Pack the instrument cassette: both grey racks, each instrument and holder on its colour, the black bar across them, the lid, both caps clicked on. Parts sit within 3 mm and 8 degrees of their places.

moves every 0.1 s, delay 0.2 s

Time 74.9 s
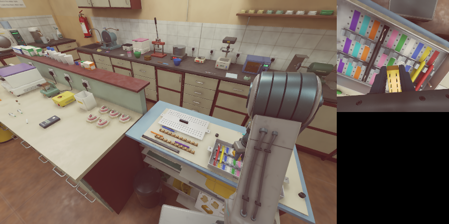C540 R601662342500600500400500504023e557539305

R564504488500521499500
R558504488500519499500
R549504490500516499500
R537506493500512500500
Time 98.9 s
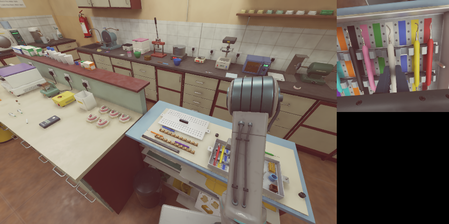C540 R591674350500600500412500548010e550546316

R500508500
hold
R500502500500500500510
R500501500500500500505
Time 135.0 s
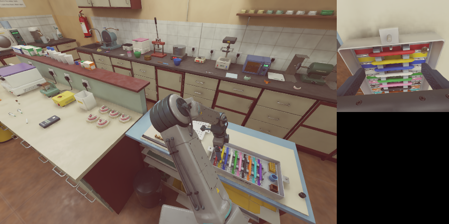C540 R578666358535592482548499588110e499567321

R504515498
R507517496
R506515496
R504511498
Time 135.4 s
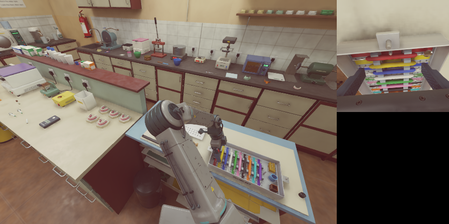C540 R579672357537591480548500588110e498572324

R502506499
hold
hold
R500500500500500500488
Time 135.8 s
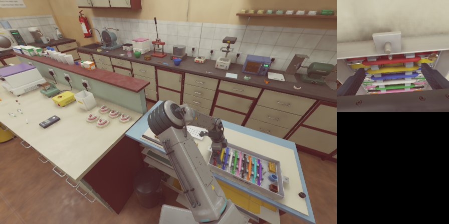C540 R580675357537591480548500588110e499573326

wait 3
R500500500500500500492
hold
R500499500500500501500
R501499499503500507500
R501499499507500513500
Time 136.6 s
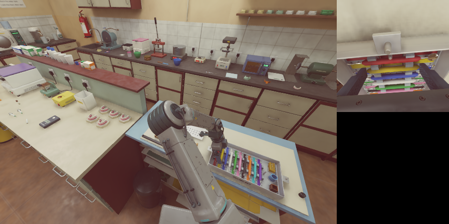C540 R580675357537591480548500588103e499573326

R502500499511500519500
R501500500512500523500e562460494
R501500500513500526500
R501500500514500527500
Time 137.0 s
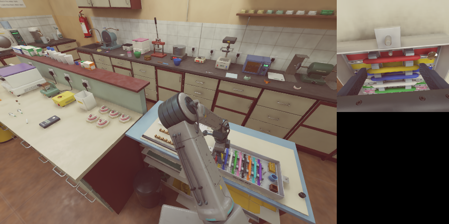C540 R581675356519598490547500588103e517559324

R501500500514500527500
R501500500514500525500e560492496
R501500500512500522500
R500500500510500518500
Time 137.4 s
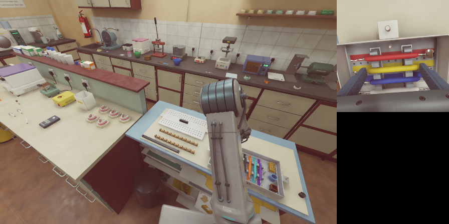C540 R581675356483598509547500588103e544551321

R500501500506500511500
R500502500502500504510
R500502499
R500501499
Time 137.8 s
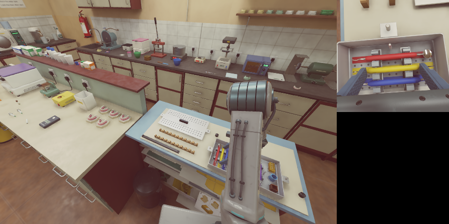C540 R581675356463590521547499588105e555552322

R502498499
R503493498499500499500
R503489498497500494500
R502487499493500487500
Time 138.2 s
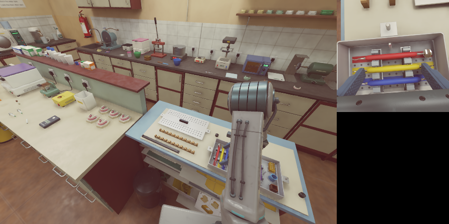C540 R581675356463591520547500588110e554551321

R498491500489500480500
R495495502486500474500
R494499503484500470500e424514506
R494500504483500468500e413529511
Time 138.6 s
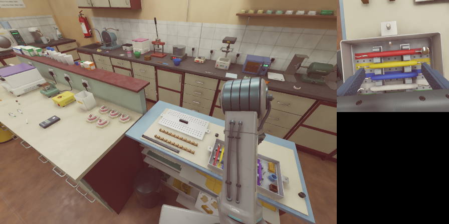C540 R582671356482598510547500588110e539548319

R494501504484500468500e412543512
R495502503485500471500
R499506501490500480500
R503509499494500489500
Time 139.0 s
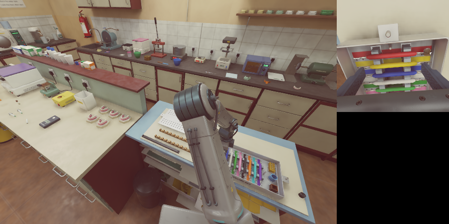C540 R579671357523596487548500588110e506563323

R505508497
R502504498499499498500
hold
R499500500500500500500
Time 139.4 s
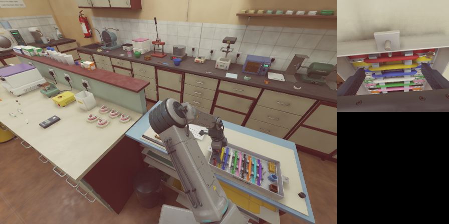C540 R580673357537591480548500588110e499570325

R500500500
R501502500
R502504499
R502505499
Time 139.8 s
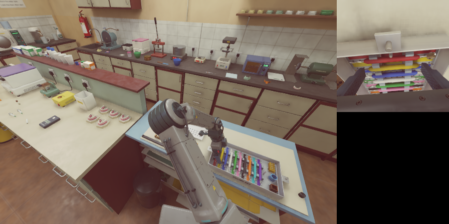C540 R580674357537591480547500588110e499571325

R502504499
hold
hold
R500501500500500500488
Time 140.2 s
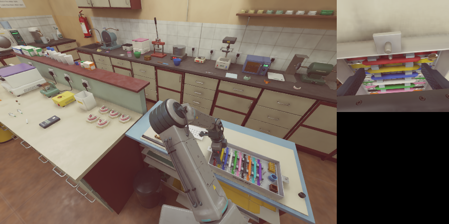C540 R580675356537591480547500588110e500571326

hold
hold
hold
R500500500500500500492
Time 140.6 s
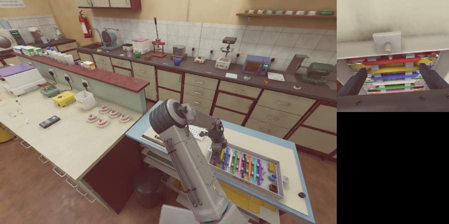C540 R580675356537591480547500588103e500571326

R500499500
R501499500502500504500
R501499500505500510500
R501500499509500516500
R501500499511500521500
R500500500513500525500
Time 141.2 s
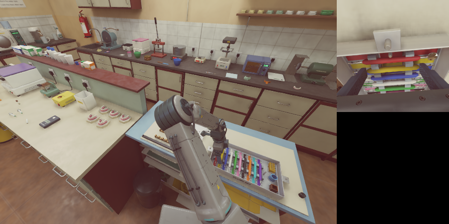C540 R581675356527595486547500588103e509564325

R501500500514500527500
R501500500514500527500
R501500500514500526500e565489492
R501500500513500524500
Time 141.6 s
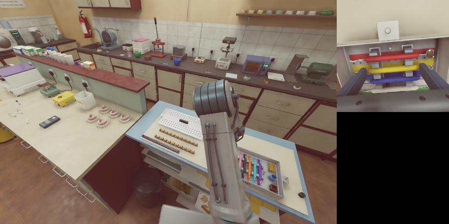C540 R581675356491600504547500588103e538550321

R500500500511500520500
R501500500508500514500
R500502500504500507500
R500502499501500502510
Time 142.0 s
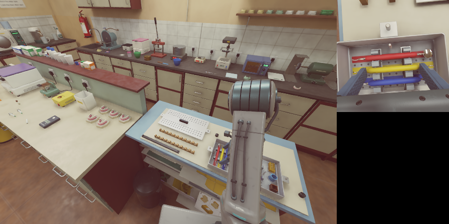C540 R581675356465591520547499588103e556550320

R500502499
hold
hold
R500499500
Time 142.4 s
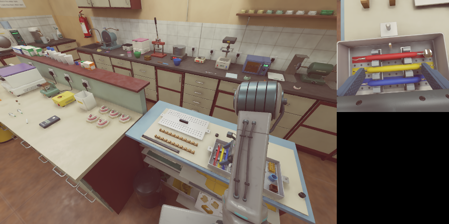C540 R581675356463591521547499588110e558551320

R502495499
R503491498498500496500
R503487498494500490500
R500488499491500483500
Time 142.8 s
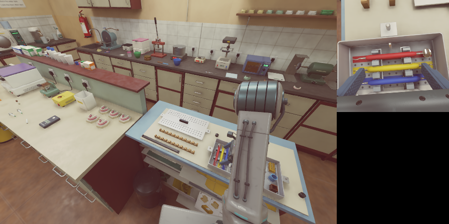C540 R582674356464591520547499588110e556550319

R497493501488500477500
R495498502485500473500e433507506
R494500504483500469500e418521513
R493501504483500468500e411535514
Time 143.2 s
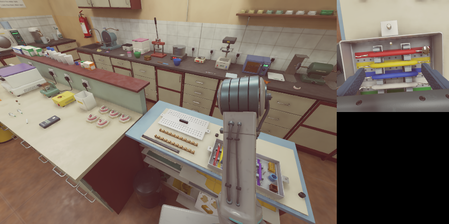C540 R581670356492600505547500588110e537548318

R494501504484500469500
R497503502487500475500
R501508500492500484500
R504511498496500493500
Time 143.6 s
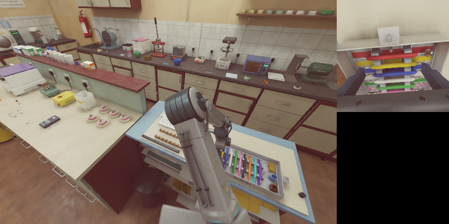C540 R579671357531594483548500588110e506563323

R505511497
R503507499
R502504499
hold
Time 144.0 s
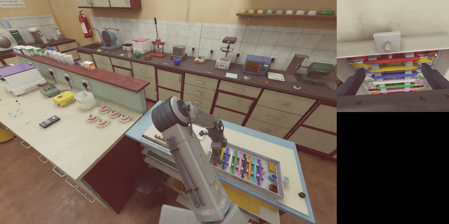C540 R580675356537591480548500588110e502569325

hold
R500501500500500500488
hold
hold
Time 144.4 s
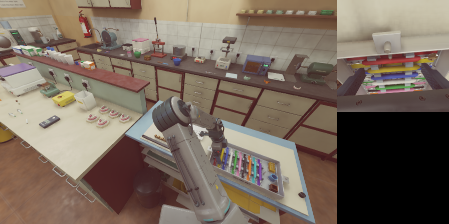C540 R580675357537591480548500588103e503569326

hold
R500500500500500500492
R500499500
R500499500502500503500
R500499499505500509500
R501499499506500511500
R501499500504500507500
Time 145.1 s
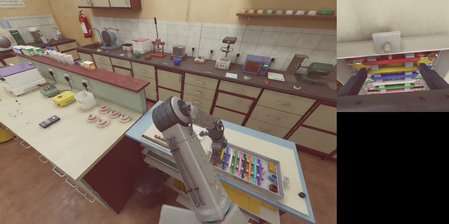C540 R581675356535592482548500588103e506566325

hold
hold
hold
R501500499505500510500
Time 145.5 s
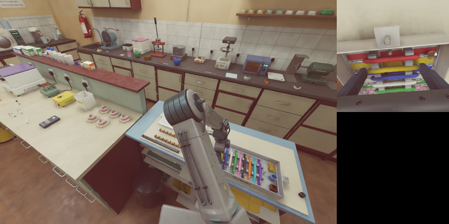C540 R581675356527595486548500588103e511562324

R500501499510500520500
R502500499514500527500
R502500500514500527500
R501500500514500526500
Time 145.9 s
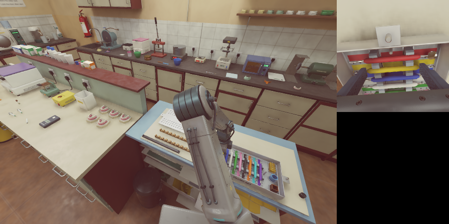C540 R580675356510599495547500588103e529552322

R501500500514500525500
R500499500512500523500e550501496
R501500500510500518500
R500501500506500511500
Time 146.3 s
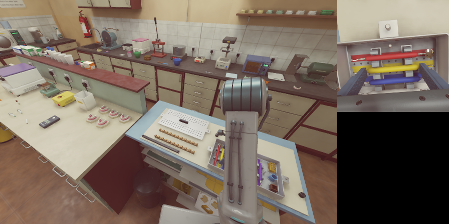C540 R581675356475596514547499588103e554548318

R500502500502500504510
R500502500
hold
R500501500500500500500
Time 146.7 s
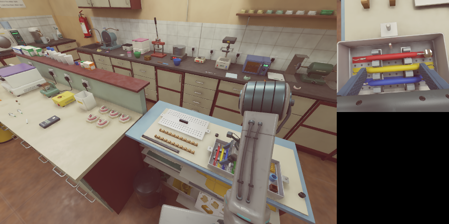C540 R581675356463591520547500588110e560550318

hold
R501497499
R503493498500500499500
R505484497498500496500
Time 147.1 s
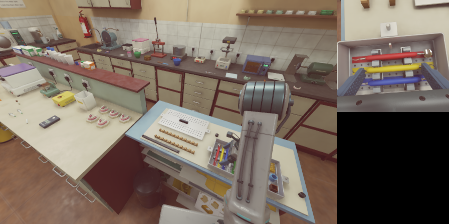C540 R581675356463591520547500588110e560550318

R506479497495500491500
R501484499491500484500
R496493502488500479500
R493498504488500477500
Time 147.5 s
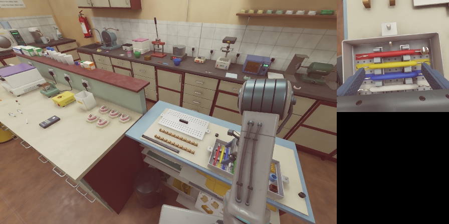C540 R583669355470594516547500588110e552545314

R494499503490500480500
R497499502494500487500
hold
hold
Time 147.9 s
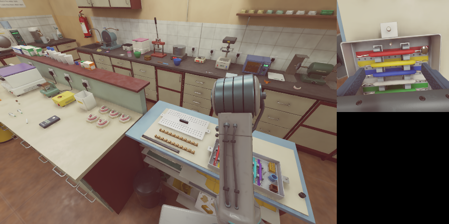C540 R581668356498600501547500588110e535546315

hold
hold
hold
R501500499500495500460
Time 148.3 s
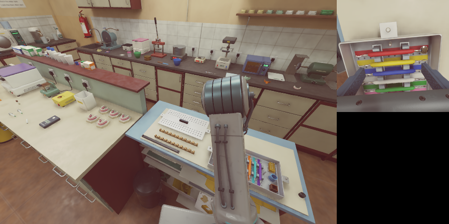C540 R581668356500600500547499588110e534546316

R502500499500489500460
R503499498500480500460
R504499498500474500460
R505499497500467500460
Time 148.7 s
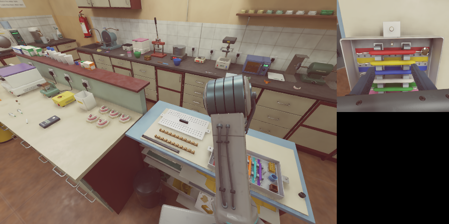C540 R581668356500600500534500594068e536545315

R506499497500462500500
R506500496500460500500
R506500496500460500500
R506500496500460500500e514496495
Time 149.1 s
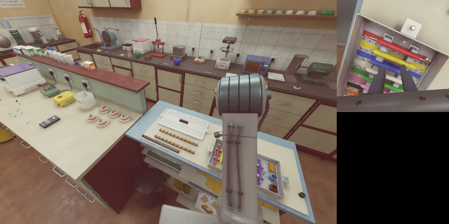C540 R584667355500600500485500599028e543543312

R507499497500459500500
R506499497500459500500
R506500497500460500500
R506500496500460500500
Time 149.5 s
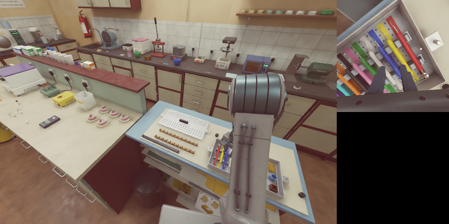C540 R586667353500600500434500575028e549542310

R506501496500460500500
R506500496500460500500
R506500497500460500500
R506500497500460500500
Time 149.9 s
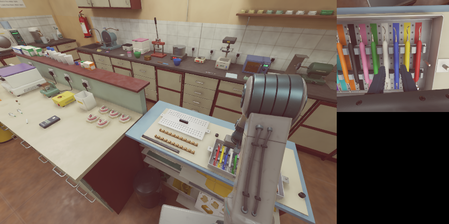C540 R588668352500600500404500529028e555541307

R507501497500460500500
R507501496500460500500
R506501496500459500500
R506501496500459500500
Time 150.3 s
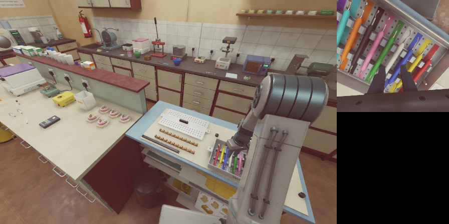C540 R591668350500600500404500473028e562540305

R506502497500460500500
R506502497500464500500
R505501497500469500500
R503501498500477500500
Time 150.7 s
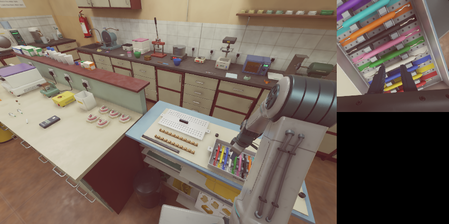C540 R593669349500600500432500427028e567540302

R502501499500484500500e502501499
R501501500500492500500
R500500500500497500500
hold
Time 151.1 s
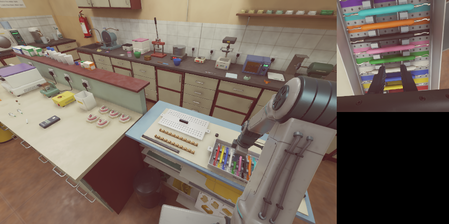C540 R595669348500600500452500412028e569540301

hold
hold
R500494500500500500540
R499488500500500499540
R493488504499500496540
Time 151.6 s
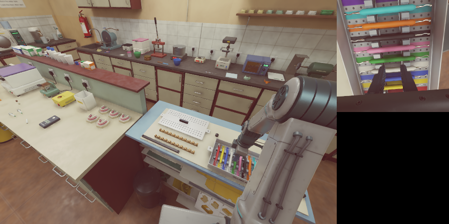C540 R595668348500600500453500412034e569540301

R484494508496500493540
R472498515493500487537
R465500518491500483500
R467503517492500484500
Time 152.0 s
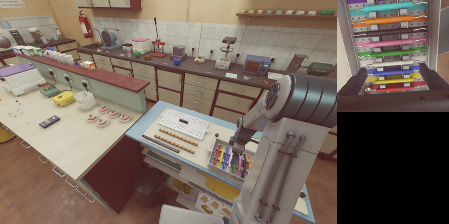C540 R589665351509599495452500412110e560539303

R477507512494500488500
R490510506
R496510502
R500507500
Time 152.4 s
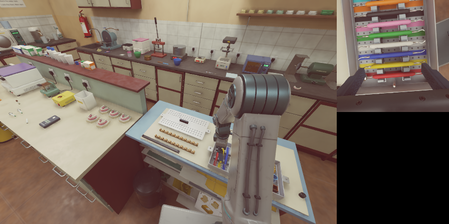C540 R579667357526596486453501412110e547543312

hold
hold
R500501500
R502508499
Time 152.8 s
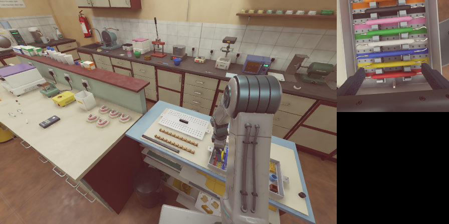C540 R579669357526596487453501412110e547544313

R504515498
R505516497
R503511498
R502506498
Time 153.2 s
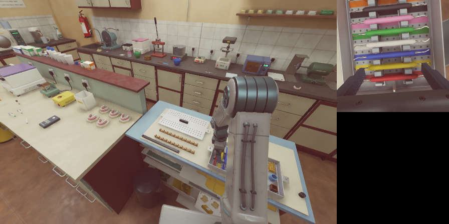C540 R580673356526596486453500412110e547546316

hold
hold
R500500500500500500488
hold
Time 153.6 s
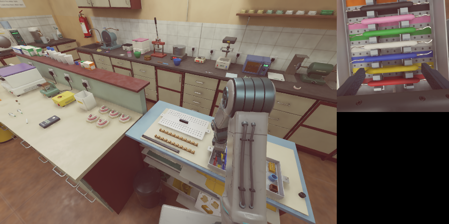C540 R580675356526596487453500412110e548547317

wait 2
R500500500500500500492
hold
R500499500
R500498500502500504500
R500499500505500509500
R501500500507500513500
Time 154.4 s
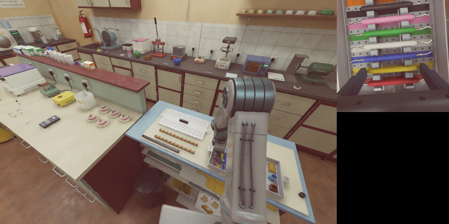C540 R580675356526596486453500412103e549546316

R501500500509500516500
R501500500509500518500
R501500500510500519500
R501500500510500518500
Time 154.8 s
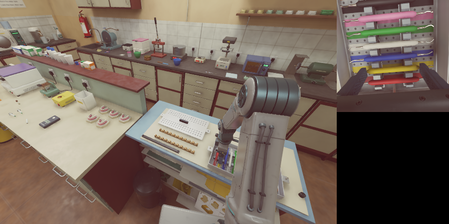C540 R580675356508600496453501412103e563544310

R500500500509500517500
R500499500508500515500
R500500500507500513500
R500501500504500508500
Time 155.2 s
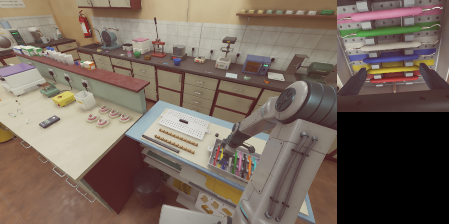C540 R581675356484598509453500412103e581545301

R500502500501500503510
R500502500500500500500
hold
hold
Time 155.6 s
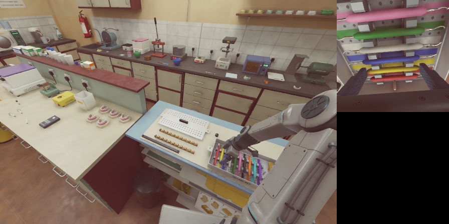C540 R581675356475596514453500412110e587547299

R500500500
R501497499
R502492499
R503484498499500497500
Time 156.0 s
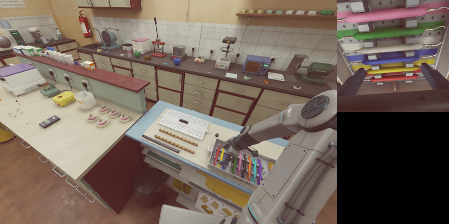C540 R581675356475596514453500412110e587547298

R504479498497500494500
R500484499494500489500
R497493501492500485500
R495498503491500485500
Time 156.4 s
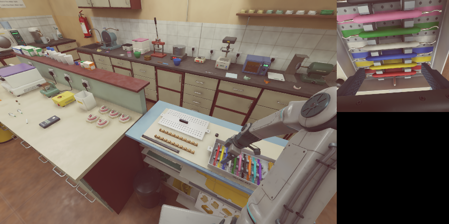C540 R582669355480597512452501412110e579542297

R496499502492500487500
R499499501496500491500
hold
hold
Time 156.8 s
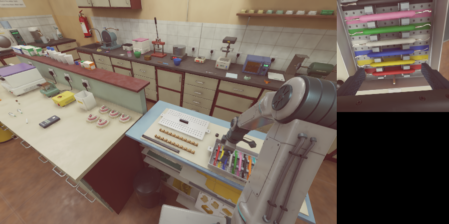C540 R581668356499600501453500412110e566540303

hold
hold
R492494501500500500460
R483487503500500500460
